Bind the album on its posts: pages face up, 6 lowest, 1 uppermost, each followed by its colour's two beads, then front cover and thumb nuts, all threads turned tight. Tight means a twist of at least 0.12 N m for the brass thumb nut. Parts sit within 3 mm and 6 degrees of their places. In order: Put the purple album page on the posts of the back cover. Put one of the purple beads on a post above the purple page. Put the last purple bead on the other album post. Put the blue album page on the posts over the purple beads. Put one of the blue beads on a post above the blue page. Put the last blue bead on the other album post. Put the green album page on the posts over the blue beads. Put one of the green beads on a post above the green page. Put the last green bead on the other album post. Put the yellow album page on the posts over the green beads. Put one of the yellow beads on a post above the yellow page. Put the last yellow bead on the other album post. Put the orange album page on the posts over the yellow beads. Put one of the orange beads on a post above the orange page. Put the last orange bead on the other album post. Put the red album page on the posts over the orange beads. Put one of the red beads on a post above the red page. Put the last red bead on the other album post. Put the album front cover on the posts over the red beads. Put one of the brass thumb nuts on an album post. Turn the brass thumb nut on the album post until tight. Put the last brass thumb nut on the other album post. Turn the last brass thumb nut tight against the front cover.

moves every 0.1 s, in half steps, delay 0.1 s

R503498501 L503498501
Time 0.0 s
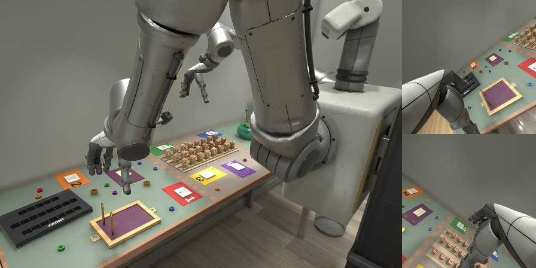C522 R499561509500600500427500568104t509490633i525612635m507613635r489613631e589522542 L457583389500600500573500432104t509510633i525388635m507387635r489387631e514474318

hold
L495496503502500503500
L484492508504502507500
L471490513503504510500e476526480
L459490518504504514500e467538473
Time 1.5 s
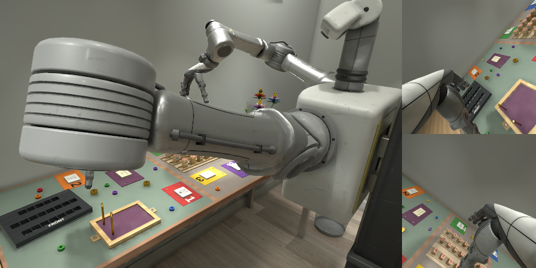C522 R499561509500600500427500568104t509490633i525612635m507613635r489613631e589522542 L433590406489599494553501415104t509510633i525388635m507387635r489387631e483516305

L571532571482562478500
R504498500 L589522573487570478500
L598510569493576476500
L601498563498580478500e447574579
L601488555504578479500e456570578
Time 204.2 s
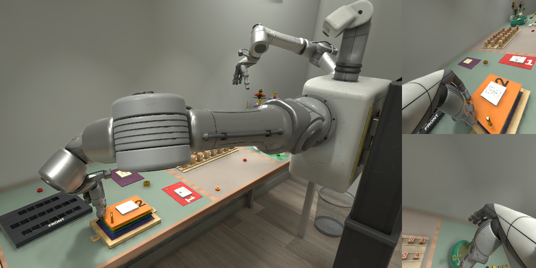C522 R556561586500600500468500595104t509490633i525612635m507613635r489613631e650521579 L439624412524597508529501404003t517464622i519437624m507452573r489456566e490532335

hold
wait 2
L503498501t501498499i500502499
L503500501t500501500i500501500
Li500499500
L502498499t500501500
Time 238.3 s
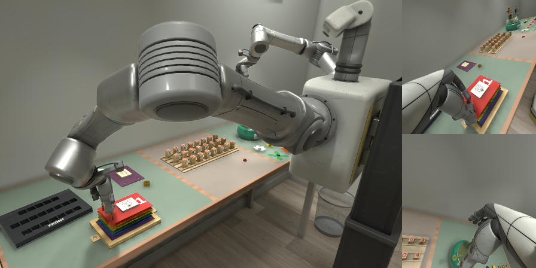C522 R556561586500600500468500595104t509490633i525612635m507613635r489613631e650521579 L449613402523597508529501404002t518462623i519435624m507452573r489456566e499512334

hold
L502498499
hold
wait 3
L504504500500500496500
L503510501502500492500
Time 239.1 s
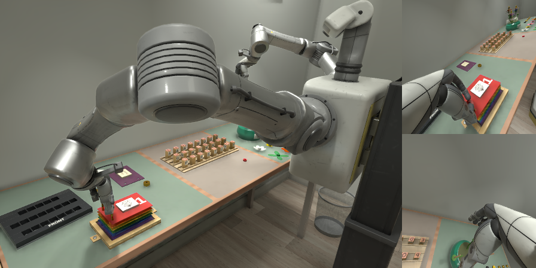C522 R556561586500600500468500595104t509490633i525612635m507613635r489613631e650521579 L449613401523597508529501404002t518462623i519435624m507452573r489456566e499513334

L503510501
L503506501t499496499r500500499
L502502499t499496499
L502502499t499496499
L503504498t499496498
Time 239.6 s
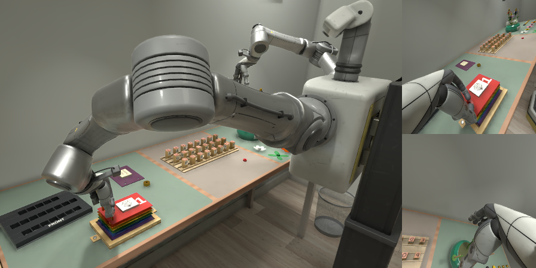C522 R556561586500600500468500595104t509490633i525612635m507613635r489613631e650521579 L449616402527596509529500404002t518462623i519436624m507452573r489456565e497516334

L504506500t499496498
L503510501t499496498
L503514501t499496499
L502518499t499496499
L502518499t499496499
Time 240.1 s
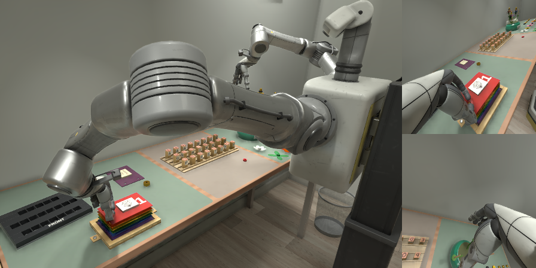C522 R556561586500600500468500595104t509490633i525612635m507613635r489613631e650521579 L449619402527596509529500404002t518462622i519435624m507452573r489456565e496518334

L503512498t499496498
L504504500t499496498i500503499
L503500501t499496498
Lt499496499
Lt499496499
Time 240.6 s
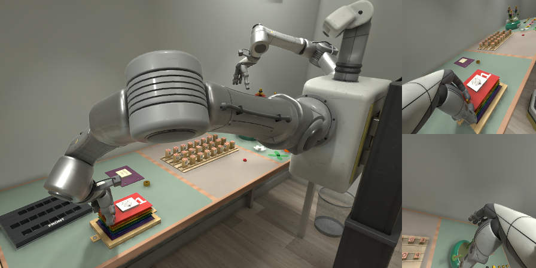C522 R556561586500600500468500595104t509490633i525612635m507613635r489613631e650521579 L449622402527596508529500404002t518462622i518435624m507452573r489456565e495520334

Lt499496499
Lt499496499
Lt499497499
Lt499498499i500502499
Lt500500499i500500501
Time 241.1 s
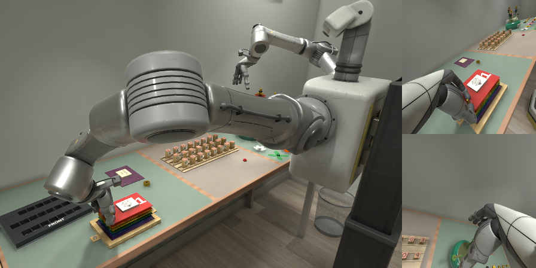C522 R556561586500600500468500595104t509490633i525612635m507613635r489613631e650521579 L449622402527596509529500404002t518462623i518435624m507452573r489456565e495520334

L503500501t500501500i500499500
hold
Lt500502500i500498499
Li500498500
L503488498t499506500i499495500m500500503r500501503
